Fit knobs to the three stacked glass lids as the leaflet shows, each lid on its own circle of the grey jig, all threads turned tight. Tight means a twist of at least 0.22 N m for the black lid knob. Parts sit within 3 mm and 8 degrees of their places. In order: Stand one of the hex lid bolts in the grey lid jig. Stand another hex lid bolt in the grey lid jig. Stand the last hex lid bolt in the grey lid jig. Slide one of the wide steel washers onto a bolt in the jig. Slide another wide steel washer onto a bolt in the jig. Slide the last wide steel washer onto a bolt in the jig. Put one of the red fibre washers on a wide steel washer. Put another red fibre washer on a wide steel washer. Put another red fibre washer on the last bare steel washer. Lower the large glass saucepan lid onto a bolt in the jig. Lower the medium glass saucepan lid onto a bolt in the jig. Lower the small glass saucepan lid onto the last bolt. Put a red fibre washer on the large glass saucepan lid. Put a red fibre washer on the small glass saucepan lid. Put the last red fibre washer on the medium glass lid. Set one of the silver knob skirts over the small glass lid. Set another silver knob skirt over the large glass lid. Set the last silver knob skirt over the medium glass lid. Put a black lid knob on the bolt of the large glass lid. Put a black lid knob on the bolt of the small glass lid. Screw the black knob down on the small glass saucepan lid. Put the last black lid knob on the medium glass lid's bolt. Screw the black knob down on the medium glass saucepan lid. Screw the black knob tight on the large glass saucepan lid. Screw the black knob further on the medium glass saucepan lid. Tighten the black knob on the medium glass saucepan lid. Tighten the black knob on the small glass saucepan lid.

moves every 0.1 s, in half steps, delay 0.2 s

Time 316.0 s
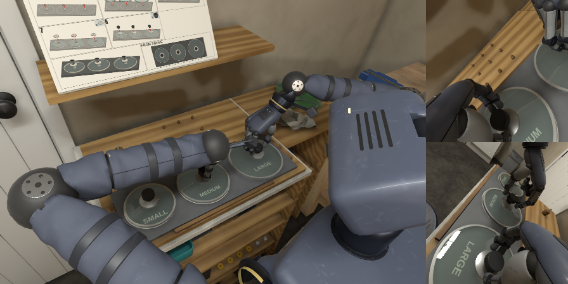C543 R545648402501600500422501438036t515521625i524572625m506572625r490540566l478539559e638604405 L502648376501600500548500412037t516480625i524427625m507427625r490460566l478461560e442590316

R498500499500454500500e461494513 L501500498497450501500
R499500497501488498500t500506500i500495500m500495500 L501500498497486501500t500494500i500505500m500505500
Rt500501500i500499500m500499500 Lt500500499i500504500m500505500
Rt501506498i500498499m500498499r500500499 Li500504500m500501499
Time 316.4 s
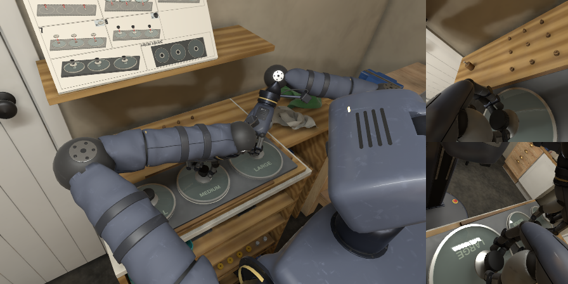C543 R545648402500600500453500412029t515525625i524569626m506569626r490540566l478539559e629605409 L502648377501600500581500441029t515476625i523431625m507431626r490460566l479461560e450588325

Rt501511497i499496499m500497498r500500497l501500498 Lt500494499i499500500m500502499
R500500500500520500500t501513497i499494499m500495498 L501500498500522500500t501488498i500501500m500502499r500500499l500499498e488494484
R500500500500560500500r500500497l501500497 L501500498500566500500t501484497i500503499m500505499r500500497l500500497
R501498498500592500500m500494498r500500497 L498500499500600500500i500505499m499506498
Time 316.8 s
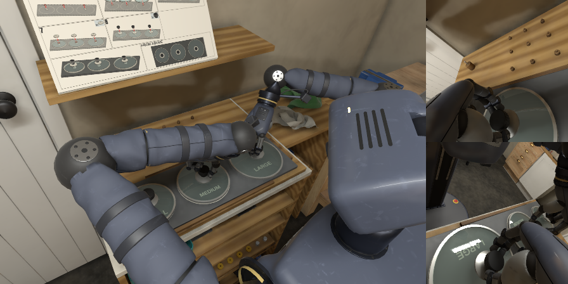C543 R544648402500600500448500415027t514526624i524568625m506568625r490540564l479539558e630604409 L502648377500600500577500436027t515475625i523432626m507432625r490460566l479461559e450588324

R500500500500602500500t502511497r500500497l500500498 L498500499500614500500t500488497r500500497l501500497e429530409
R500500500500596500500r500500497l500500498 L498500499500612500500r500500497
R500500500502586501500 L500500500501602498500l501499498
R500500500502578501500r500501497l500501498 L499500502501594498500i499505498r500500497l500500498e471520443
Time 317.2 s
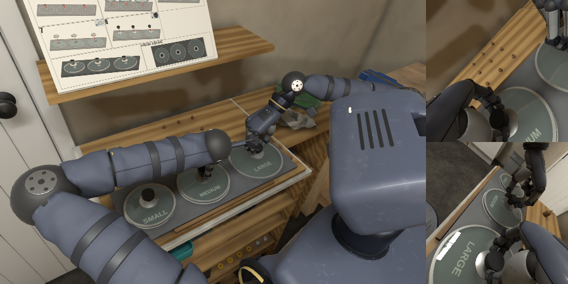C543 R545648402501600500408500460026t514527624i524568626m507568625r490540561l479539555e642604404 L502648376499600499520499402026t516473624i524432626m506432625r490460562l479461556e439591312

R500498500500574500500e516486488 L499500502501588498500
R502498501499574502500 L499500502501584498500t499488497r500499497l500500498
R500500500500578500500r499501498l500501498 L499498502501584498500
R500500500500580500500 L499498502501584498500
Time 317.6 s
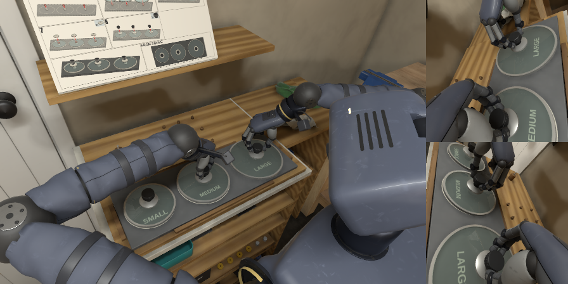C543 R545648402500600500403500523026t514526624i524568626m507568625r490541558l479540553e649601399 L502648376499600499448499415026t516473624i524433625m506432625r491460559l479461553e432598300

R500500500500586500500e456470520 L499500502501588498500m501506498r499499499l500499499
R500500500500594500500t503511497i499494498r500502499l500501499 L502500501501596498500
R500500500500600500500 L502500501500604500500
R500500500500602500500t502511498e390452530 L502500501498612499500t498489497r500499499l500499499
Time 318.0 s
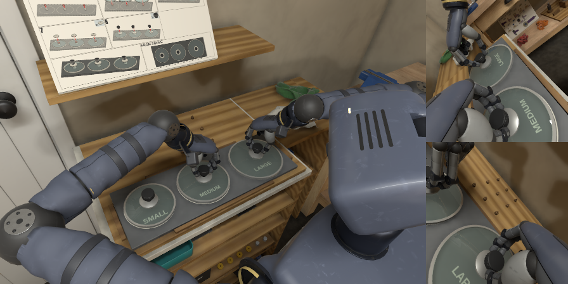C543 R545648402500600500435500576026t515527624i524568626m507568625r490542556l478542551e640596403 L501648376499600500407500464026t516473624i524433625m506432625r490459557l479460552e433607306

R500498500501578498500t501505499i500498499m500498499r500499500 L502500501498588499500t499495499i500502500m500503499
R500498500501538498500t499500500i500500501m500501500 L503500499498542499500t500501500i500499500m499500500r500501500l500501500
R500498500498484499500t500499499i500502500m500502500 L503498499499482502500t500501500i500498500m500498500r500501501l500501501
R500500500498434499500t500498500i500503500m500503500 L503500499499426502500t500502500i500497500m500497500
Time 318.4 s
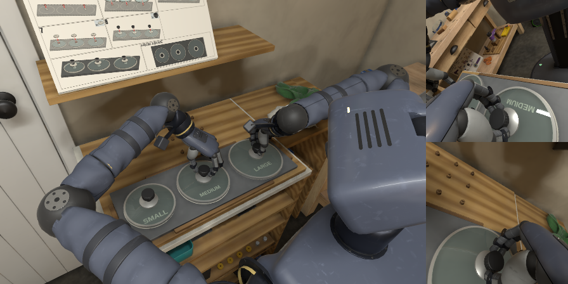C543 R545648402500600501483499598028t514525624i524568625m507568625r490542556l478542551e624589407 L501648377500600500402500522028t516475625i524432625m506432625r490458556l478459551e440611318

R501500498498406499500t500498500i500504500m500503500 L501500498500398500500t500503500i500496500m500496500e459478425
R501500498500400500500t500498500 L501498498501396498500m500497500
R502498501500404500500i500502500r500500502l500499501 L501498498501402498500t500503500i500499500r500500502l501500502
R502500501499410502500m500501500r500499504l501498504e556526472 L500500500501410498500r500501504
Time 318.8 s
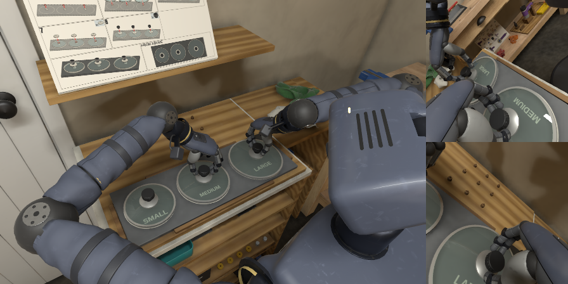C543 R545648402501600500431501573034t515522624i524572626m507571625r490542556l478542551e640596403 L502648376499600500409499460035t516478625i524428625m506428625r490459557l478460552e433607306

R500500500499416502500r500499507l500499503 L500500500501414498500l501501505
R500498500499422502500r500499506l501498505 L501498498500416500500r500499504
R497498501499426502500l500499503 L501498498500416500500r500499504l500500503
R499500502499426502500r500500502l500500503 L500500500500410500500t499500500r500500504l500500502
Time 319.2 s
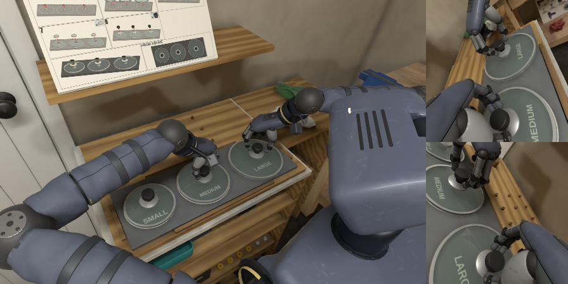C543 R545648402501600500402501519036t515522624i524573625m507572625r490540562l478540555e648601399 L502648376500600500451500413036t516479625i524428625m506427625r490460562l479461557e432598300

R499500502499422502500r500500502l500500502 L499500502500406500500r500500502l500500502
R500500500500412500500r500500502e463506523 L499500502500398500500r500501501
R500500500500402500500l501500501 L502500501500388500500
R500500500500396500500r500500501l501500501 L501498503499384502500r500500501
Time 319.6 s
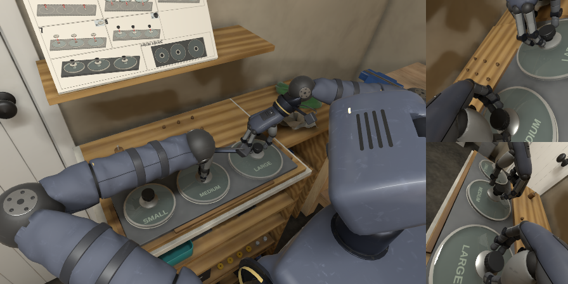C543 R545648402500600500405500470036t515522624i524573625m507572625r490540565l478540558e646603401 L501648376500600500508500400037t515479625i524428625m506427625r490459565l478461559e435593305

R500502500498400499500t500502500i500496500m500497500l501500501e422502533 L500500500499388502500t500496500i500502501m500504500
R497500501500434500500t500504500i500495500m500495500 L500500500499426502500t500494500i500504501m500505500
R498500499500474500500i500495500 Lt500494500i500504500m500505500
Rt500503500m500495500 L499498497497494501500t500499500i500506500m500505500
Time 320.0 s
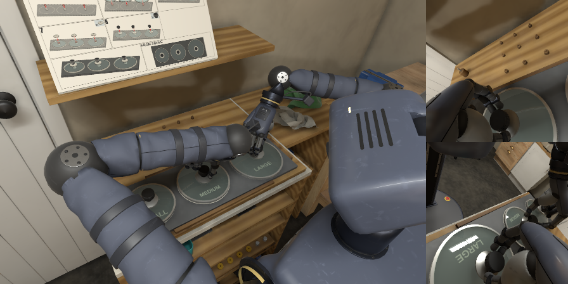C543 R545648402500600500448500415033t515523624i524571625m507571625r490540566l479539559e632604408 L502648377500600501577500436033t515477625i524429626m506430625r490460566l478461559e448588323

Rt500498500i499500500m500495500 Li500506500m500501500
Rt500501500i500499500m499500500 Lt500498499i500501499m500501499
R500500500500506500500t501506499i499496499m499499499r500500499 L503500499500506500500t500492498i499501499m500502499r500500499
R500500500500540500500t501510499i500495499m500498499r500500497l500500497 L501500498500544500500t501487498i499502499m500505499r500500497l501500498
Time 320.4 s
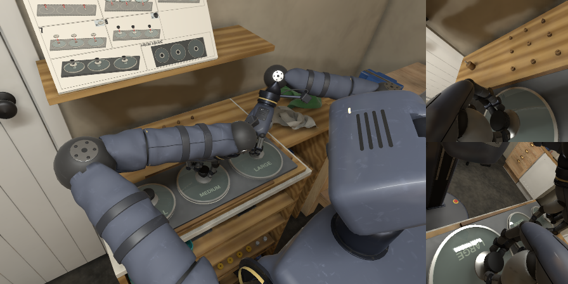C543 R545648402500600500452500412029t515523624i524568626m507567626r490540566l479539559e629604409 L501648376500600500581500441028t515477625i524434626m506433626r490460566l478461559e451588326

R500500500500578500500t501507499i500497499 L500500500500586500500t501489498i499504499e442512435
R500500500502598501500t501507499i499496499m500497499r500500497 L499500497500610500500t500490498i500505499m500505498r500500497l501500497
R500500500502602501500t502507498m500496498r500500497l500500498e568488465 L501500498500614500500t499490498i500506499m500506498r500500497e431532408
R500500500499592502500t502509498i499495499m499495498r500500497l501501498 L500500500501608498500t499489497r500500497l500500498
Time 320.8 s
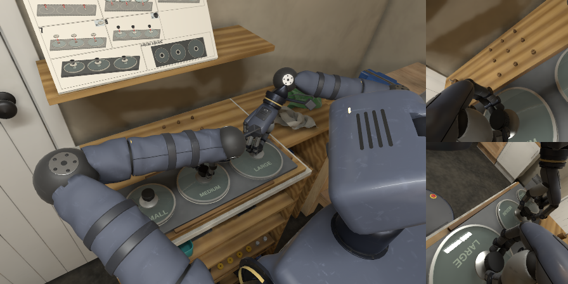C543 R545648402500600500423500436027t514525624i524567625m507568625r490540563l479539556e636604406 L502648376500600500550500413026t516474625i524433625m507433626r490460564l479461558e445589319

R500500500499580502500t502510498i499494499r500500497l501501498 L500500500501600498500t499488497r500500497l500500498e462522433
R500500500500576500500r500500497l500501498 L500500500501592498500r500500497l500500498
R500498500500574500500l500500498 L500500500501586498500l500499498
R500500500500576500500r500501498l500500498 L497500501501584498500r500499497l500499498
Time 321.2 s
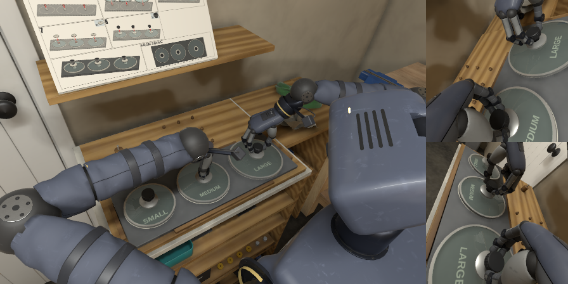C543 R545648402500600500400500496026t515525624i524567625m506567625r490540560l479540554e647602400 L502648376499600499476499403025t516474624i524434626m507433626r490460560l479460555e434595303

R500500500500578500500 L497500501501582498500
R500500500500582500500e467472514 L499500502500584500500t499488497l500499498
R500500500500590500500r499501499l500501499 L499500502500592500500r499499499
R500500500500596500500 L500500500500600500500
